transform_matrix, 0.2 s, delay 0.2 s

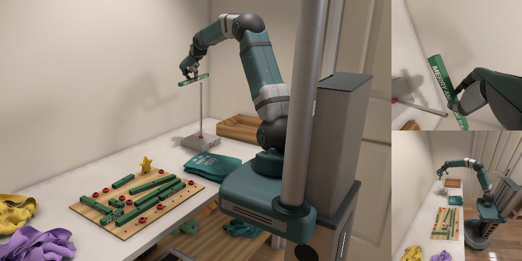R 646 -357 1099, 5 -55 -84, 99 11 -2, 7, tips 14 31 124, 15 61 126, 7 45 63. Base. Camera -283 837 1371, 57 -75 -33, -80 -61 0
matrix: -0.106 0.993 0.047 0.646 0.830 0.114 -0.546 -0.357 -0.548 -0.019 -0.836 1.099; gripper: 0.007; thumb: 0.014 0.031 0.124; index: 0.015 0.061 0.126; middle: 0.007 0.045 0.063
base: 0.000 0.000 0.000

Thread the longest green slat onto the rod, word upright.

matrix: -0.048 0.999 0.019 0.632 0.842 0.051 -0.538 -0.388 -0.538 -0.010 -0.843 1.102; gripper: 0.000; thumb: 0.016 0.042 0.121; index: 0.018 0.050 0.122
